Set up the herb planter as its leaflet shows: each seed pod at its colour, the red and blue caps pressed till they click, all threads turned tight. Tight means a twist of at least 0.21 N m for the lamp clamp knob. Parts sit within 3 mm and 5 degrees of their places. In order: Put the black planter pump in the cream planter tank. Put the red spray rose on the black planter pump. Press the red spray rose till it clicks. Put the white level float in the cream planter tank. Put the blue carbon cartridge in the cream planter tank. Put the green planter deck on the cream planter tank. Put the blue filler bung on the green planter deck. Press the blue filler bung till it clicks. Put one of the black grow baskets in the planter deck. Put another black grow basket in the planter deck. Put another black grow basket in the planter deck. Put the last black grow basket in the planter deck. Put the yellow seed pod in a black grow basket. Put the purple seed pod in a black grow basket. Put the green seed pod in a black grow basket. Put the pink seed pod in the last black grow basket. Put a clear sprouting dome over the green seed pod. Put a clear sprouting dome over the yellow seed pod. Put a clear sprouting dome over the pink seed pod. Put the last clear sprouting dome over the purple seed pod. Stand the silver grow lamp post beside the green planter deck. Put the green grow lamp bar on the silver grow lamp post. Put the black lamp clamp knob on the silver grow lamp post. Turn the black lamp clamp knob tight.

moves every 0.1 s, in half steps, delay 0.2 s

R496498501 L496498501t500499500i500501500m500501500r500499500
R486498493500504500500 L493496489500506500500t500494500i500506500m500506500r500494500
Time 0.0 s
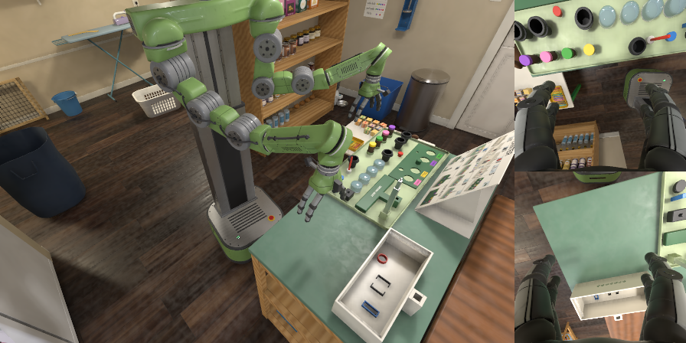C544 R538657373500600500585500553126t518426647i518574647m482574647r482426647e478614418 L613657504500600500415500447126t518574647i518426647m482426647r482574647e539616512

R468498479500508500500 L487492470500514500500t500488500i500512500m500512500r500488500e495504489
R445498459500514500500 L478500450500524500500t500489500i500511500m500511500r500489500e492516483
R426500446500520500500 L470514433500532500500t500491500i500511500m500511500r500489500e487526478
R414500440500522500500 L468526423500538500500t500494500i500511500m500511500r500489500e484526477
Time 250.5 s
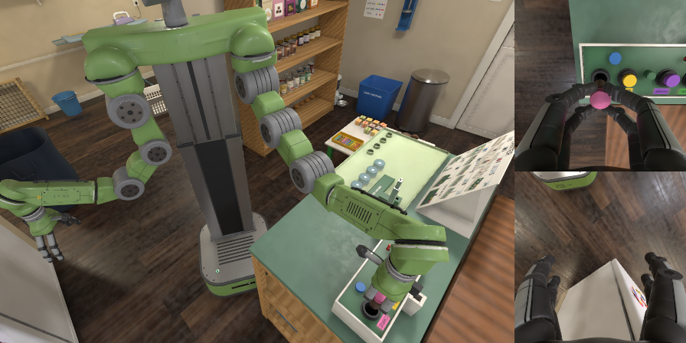C544 R307687371500600500512500401126t518426647i518574647m482574647r482426647e370652405 L561666306500600500574500567006t519511646i518489646m482489646r482511646e527620373

L499518502
L499538502
L499550502
L500554502
L501560504
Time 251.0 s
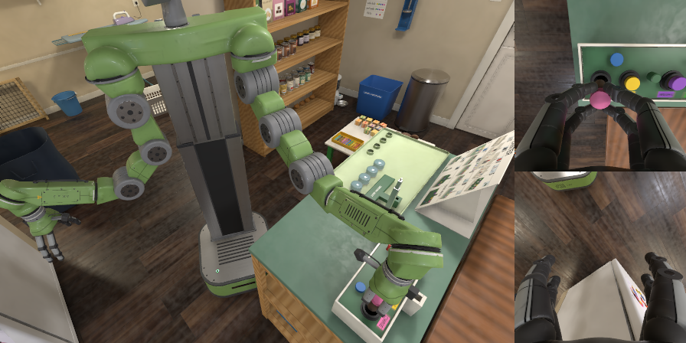C544 R307687371500600500512500401126t518426647i518574647m482574647r482426647e370652405 L561675305500600500574500567006t519511646i518489646m482489646r482511646e526622373

L501560504
L499546502
L499528502
L500512502
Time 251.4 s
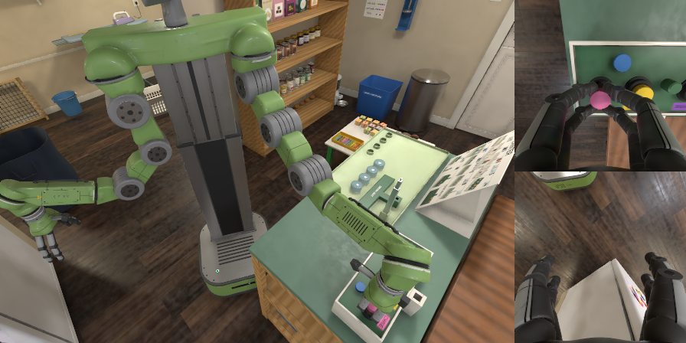C544 R307687371500600500512500401126t518426647i518574647m482574647r482426647e370652405 L561686306500600500574500567006t519511646i518489646m482489646r482511646e526625374

hold
hold
hold
L500502502m500505498
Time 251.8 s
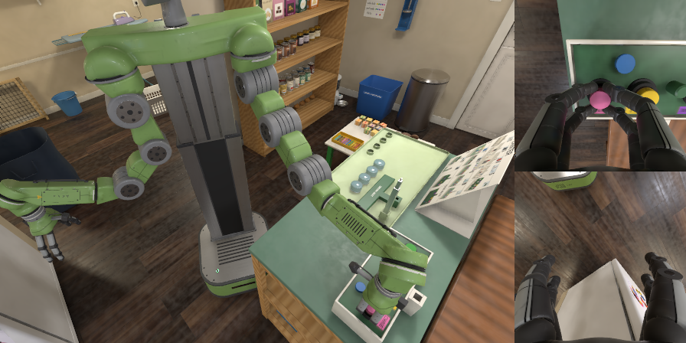C544 R307687371500600500512500401126t518426647i518574647m482574647r482426647e370652405 L561687305500600500574500567006t519511646i518489646m482489646r482511646e526625374

L501498504t500500499i500501499m500501499r500499499
Lt500508500i500494500m500494500r500507500
Lt500512501i500489501m500489501r500512501
L499498502t500512501i500488501m500488501r500512501
Li500492501m500489501
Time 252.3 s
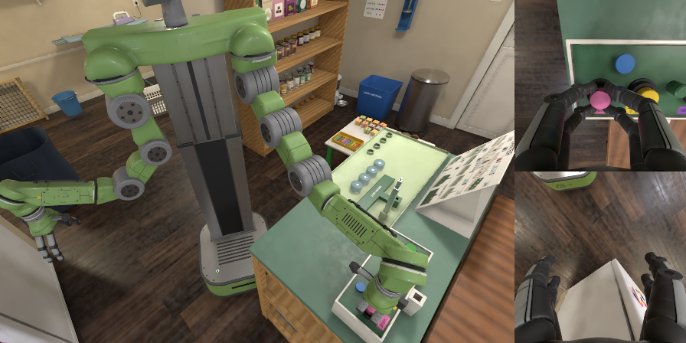C544 R307687371500600500512500401126t518426647i518574647m482574647r482426647e370652405 L561687306500600500574500567017t519517646i518484646m482484646r482516646e526625374

Lt500502500i500497500m500494500r500503500
Lm500499500
hold
hold
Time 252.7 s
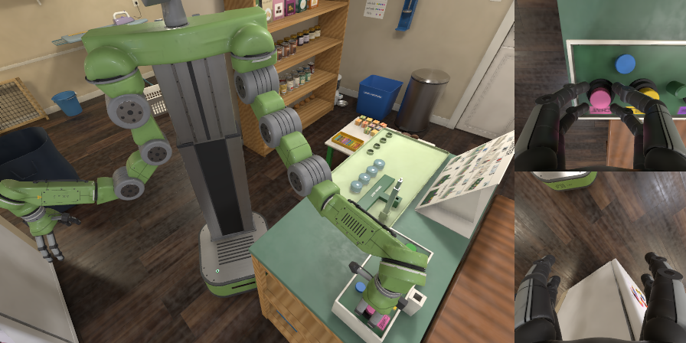C544 R307687371500600500512500401126t518426647i518574647m482574647r482426647e370652405 L561687306500600500574500567031t519524647i518477647m482475647r482524647e526625374

L501476504t500506500i500494500m500495500r500506500
L502454510500498500500t500511500i500489500m500490500r500511500
L507450537500490500500
L514456569500484500500
L520474594500482500500
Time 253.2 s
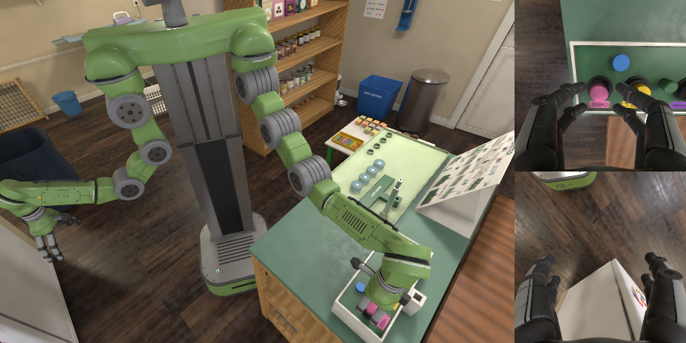C544 R307687371500600500512500401126t518426647i518574647m482574647r482426647e370652405 L562678310501600499571500570051t519534647i518467647m482467647r482533647e526628376

L522494604500480502500
L523506608502480501500
L523508608502480501500
L523510606502478501500
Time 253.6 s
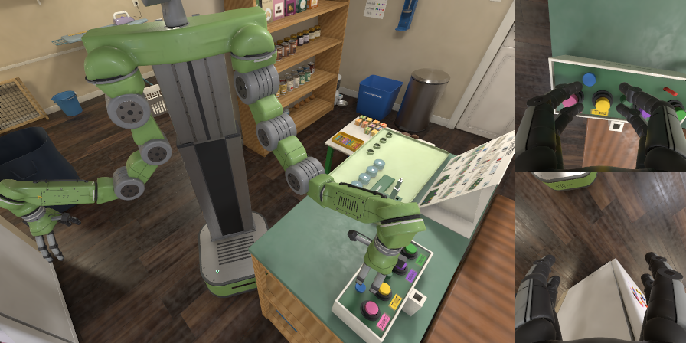C544 R307687372500600500512500401126t518426647i518574647m482574647r482426647e370652405 L566676329501600498562501579053t519535647i518466647m482466647r482534647e525640390

L523510606504478501500
L523508608504480501500
L524508609502480501500
L525510607502480501500
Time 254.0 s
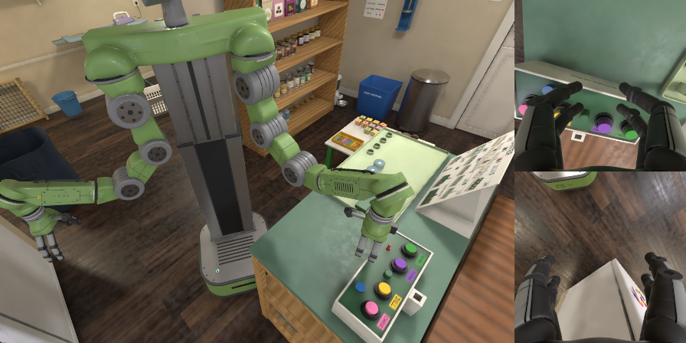C544 R307687371500600500512500401126t518426647i518574647m482574647r482426647e370652405 L572678355501600499547501588053t519535647i518466647m482466647r482534647e523644406

L529510606502480501500
L533510605502480501500
L535510605502478500500
L536510602502478500500
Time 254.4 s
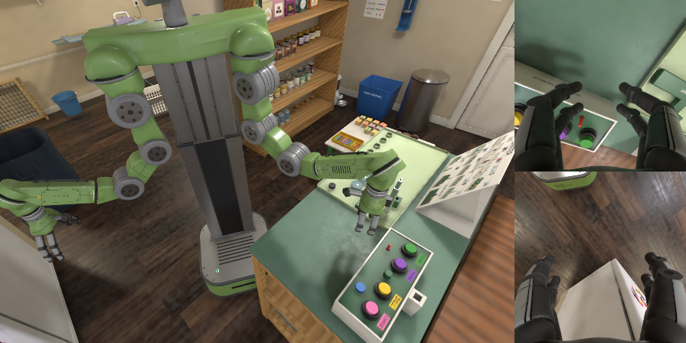C544 R307687371500600500512500401126t518426647i518574647m482574647r482426647e370652405 L577680374500600499535501594053t519535647i518466647m482466647r482534647e520646418

L538508602502480501500
L542508601502480501500
L544510599502480500500
L548510598502480500500
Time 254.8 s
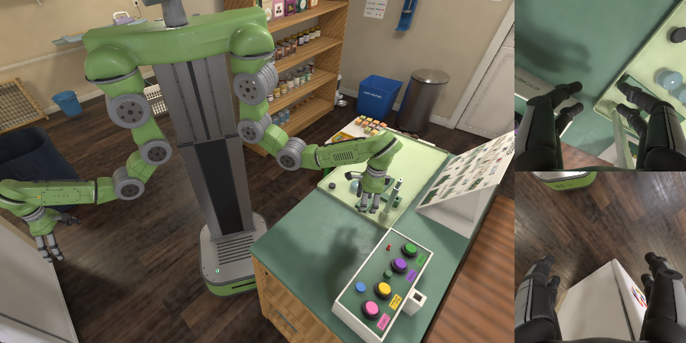C544 R307687371500600500512500401126t518426647i518574647m482574647r482426647e370652405 L585682396500600499520501598053t519535647i518466647m482466647r482534647e520647427

L551508595502480500500
L553506594502480500500
L555506592502480500500
L556508590501480498500
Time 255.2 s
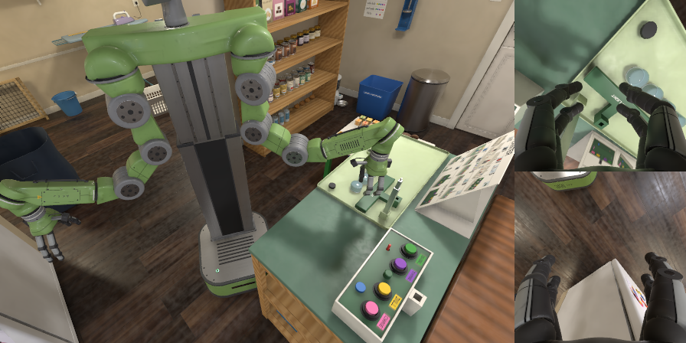C544 R307687371500600500512500401126t518426647i518574647m482574647r482426647e370652405 L596684417499600499505501600053t519535647i518466647m482466647r482534647e526648432

L558508589501480498500
L560506589502480500500
L560506589502480500500
L560506589500480498500
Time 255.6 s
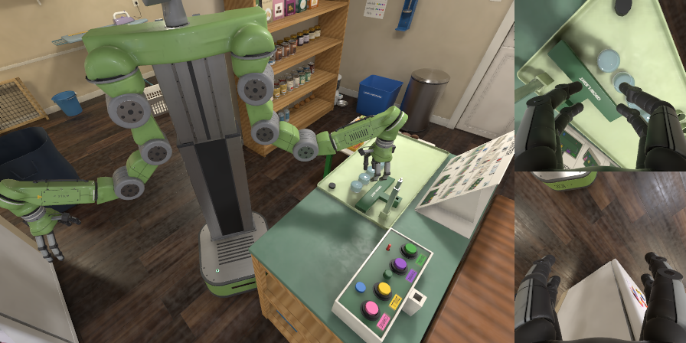C544 R307687371500600500512500401126t518426647i518574647m482574647r482426647e370652405 L610686439499600500488500599053t519535647i518466647m482466647r482534647e536646439

L560506589500480498500
L559510587501480498500
L557516585501480498500
L550528572501480498500
